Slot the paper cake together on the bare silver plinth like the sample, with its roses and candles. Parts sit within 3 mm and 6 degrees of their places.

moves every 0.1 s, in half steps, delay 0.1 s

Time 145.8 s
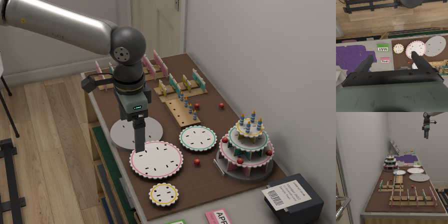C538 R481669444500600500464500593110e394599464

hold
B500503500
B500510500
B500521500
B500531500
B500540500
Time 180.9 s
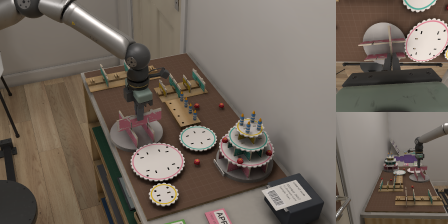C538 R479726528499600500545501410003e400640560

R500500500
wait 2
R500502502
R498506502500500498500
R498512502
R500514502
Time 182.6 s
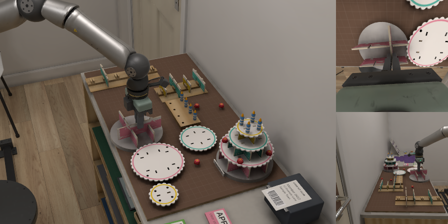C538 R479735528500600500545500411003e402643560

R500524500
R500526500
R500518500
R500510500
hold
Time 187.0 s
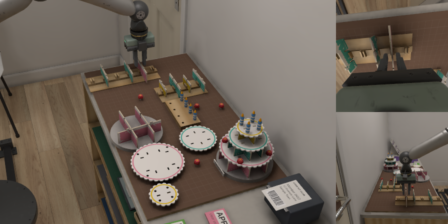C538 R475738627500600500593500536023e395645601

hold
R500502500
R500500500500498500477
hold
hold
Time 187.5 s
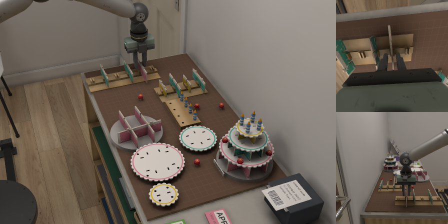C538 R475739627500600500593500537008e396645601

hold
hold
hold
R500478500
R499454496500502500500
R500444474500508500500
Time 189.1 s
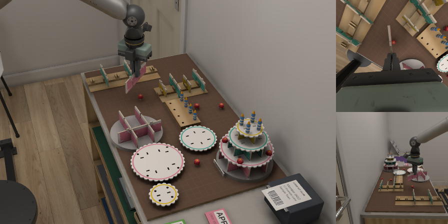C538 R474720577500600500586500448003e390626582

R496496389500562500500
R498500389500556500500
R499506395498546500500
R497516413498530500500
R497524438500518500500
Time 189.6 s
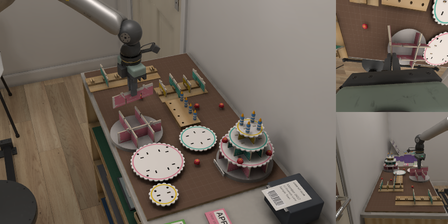C538 R473720547500600500549500413003e393628572

R499526468
R501524490
R500516500
R500508500
hold
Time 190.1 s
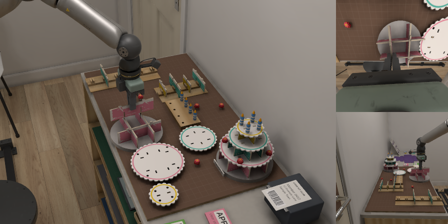C538 R473726541500600500545500411003e395631570

hold
hold
R498504502
R499508504
R501512504
R500514502
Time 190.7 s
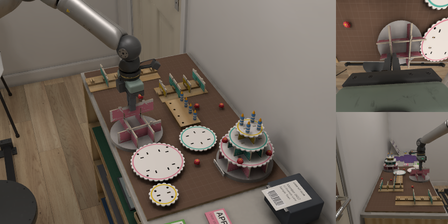C538 R473727542500600500545500411003e395631570

R500520500
R500526498
R502526498
R502518498
R500514498
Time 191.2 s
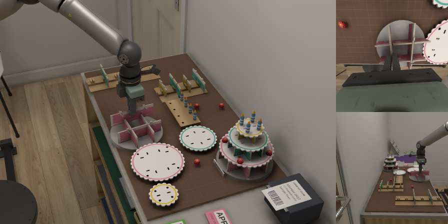C538 R473733542500600500545500411003e397634570

R500512500
R500508500
hold
hold
R500514500
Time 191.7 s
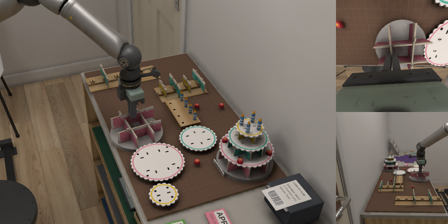C538 R473735541500600500545500411003e397634570

R500526500
R500526500
R500518500
hold
hold
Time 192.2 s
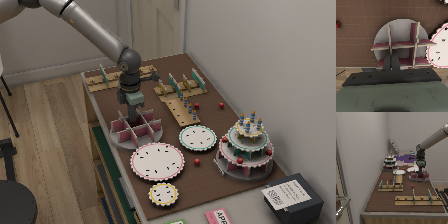C538 R473739541500600500545500411003e399636570

R500504502500502500517
R500500502
R500500500500500500500
hold
hold
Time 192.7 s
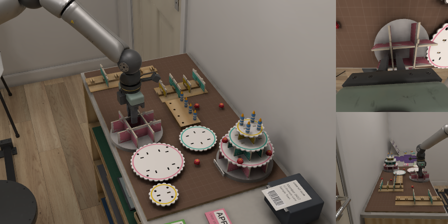C538 R473739541500600500544500410020e399636570

hold
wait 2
R500476500
R500454498502502500500
R500440486510508497500
R497440468519518495500
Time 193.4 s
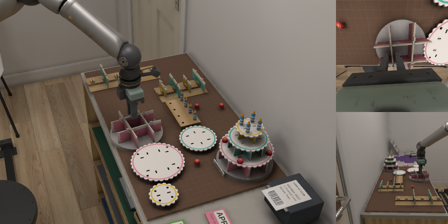C538 R473730540501600503542502409020e396632568

R495456450531530491500
R495476440539540488500
R495492440542544486500
R498498444544544485540
R498500448544542485540
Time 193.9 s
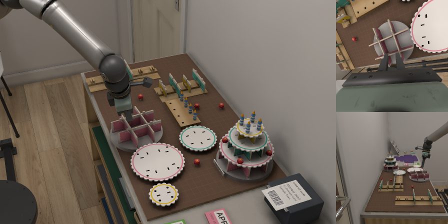C538 R471724525519592534510533406025e392628547

R500502447544542485540
R501504449544544485520
R503506449544544485500
R503506449544542485500e474520421
R502506445544542485500
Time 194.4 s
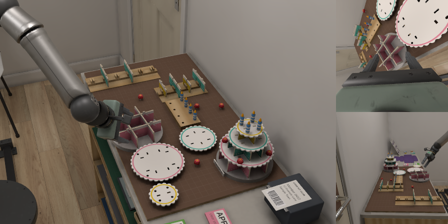C538 R472725511549568555482569430076e386633525

R501508441542544486500
R503512439542544486500
R504518433544542485500
R504524429542540486500
R509530438531532489500
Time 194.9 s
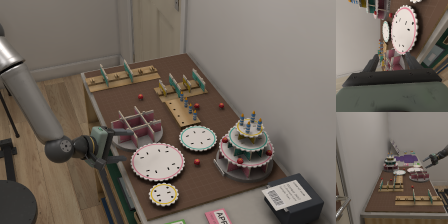C538 R473729493578537550473593474076e379644507

R513534454521522493500
R515532480512512496500
R514526498
R511514506
hold
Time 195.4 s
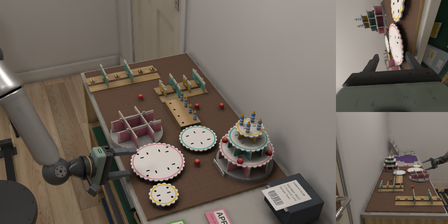C538 R477736488584529545474596487076e380653502

hold
hold
R520504511
R537508521498500500500
R531508518
R513502506500500500468
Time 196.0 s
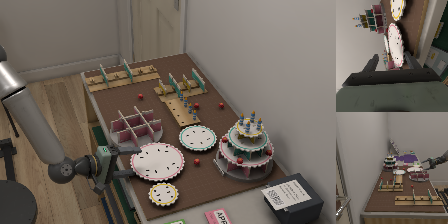C538 R482737491584529545474596486076e382656504

R502496500
R500494502500500500460
R500494500500500500471
R500494500500500500482
R500496500
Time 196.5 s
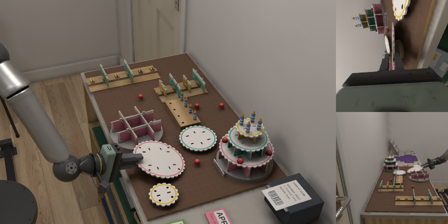C538 R482736491584529545474596486004e382655504

R500496500
hold
hold
hold
R496478499
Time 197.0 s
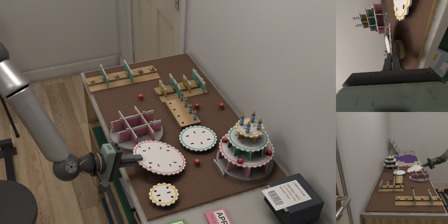C538 R482736491584530545474596486003e382655504

R487454496
R464442487502498498500
R440444481501498496500
R424444477503498493500
R416444476505496491500
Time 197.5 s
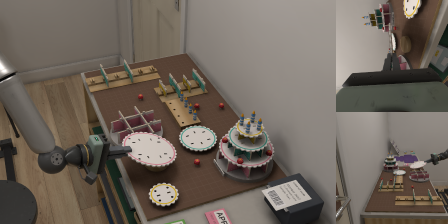C538 R470722487585527546477596487003e374641503

R412448479505494491500
R409450485507494491500
R411456503507496491500e457458498
R415464525507496491500
R432480559506494489500
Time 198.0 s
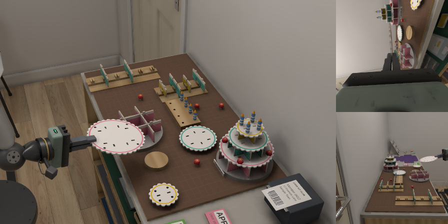C538 R446709486585517550485599491003e361628502

R452500582506494489500
R493522590506494489500
R529534587507494491500
R551542581507494491500
R560544576505496491500
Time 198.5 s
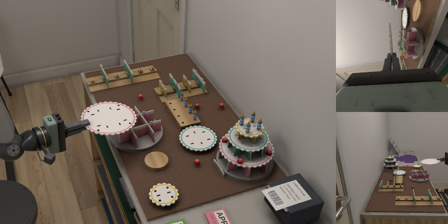C538 R446715509583506555495600497003e365631502

R565546569503498493500
R562546564503498493500
R552544551503498495500
R540540537
R521534521
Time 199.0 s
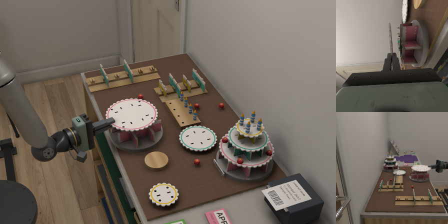C538 R461727525582500557500600500003e376645503

R507528507
R500516500
R500506498
R500502500
hold
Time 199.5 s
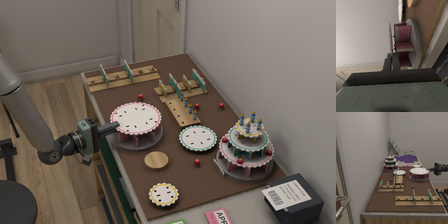C538 R462731525583501556500600500003e378648503

hold
R498502502493500495500
R499504504488500490500
R499506504
R500504500498500498500
R503502495498498500500
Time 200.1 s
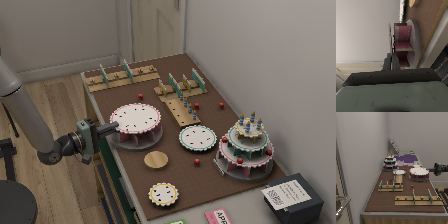C538 R462732526583500556504600494003e379649503

R505504491498500502500
R501504494498506502500
R496504499498508502500
R498502502498502502500
R501504504498496502500
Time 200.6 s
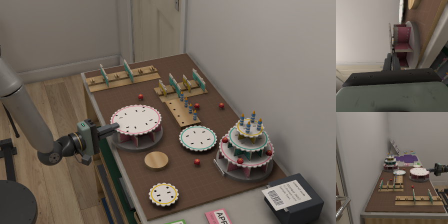C538 R462732526584501555503600494003e378649503

R501504504500496502500
R498504502502498502500
R500504498500500502500
R501504494501502504500
R503504491501504504500
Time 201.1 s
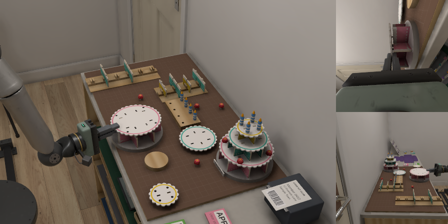C538 R462733526583501556502600496003e379650503

R501504494
R500504500500502502500
R499504504503500504500
R499506504503500506500
R500506500503500504500
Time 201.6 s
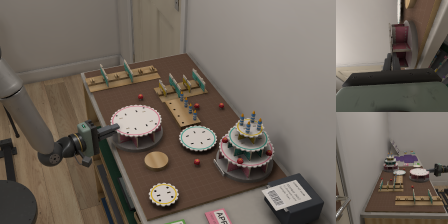C538 R462733526583501555500600498003e379650502

hold
hold
R500502500500500500500
R500500500502500498510
hold
